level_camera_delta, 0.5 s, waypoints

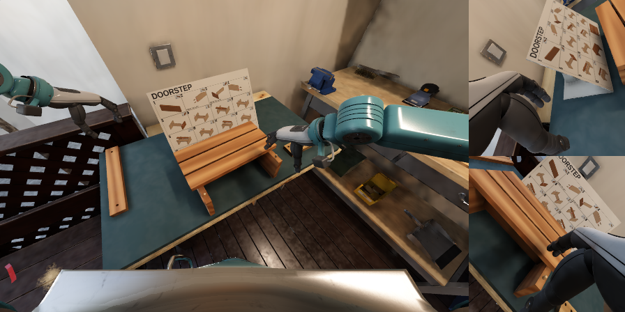R 146 377 297, 0 100 1, -64 0 77, 96, tips 15 -12 123, 21 106 124, 4 106 125. L -394 318 370, 0 100 0, -44 0 -90, 65, tips 15 -8 124, 21 -87 125, 4 -88 125. Base. Head 0 52. Camera 580, 0 78 62, 100 0 0

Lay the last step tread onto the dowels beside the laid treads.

R500500500500500500500t500500500i500500500m500500500 L428554489500558500502t500501500i500499500m500500500 B500500500 E500499
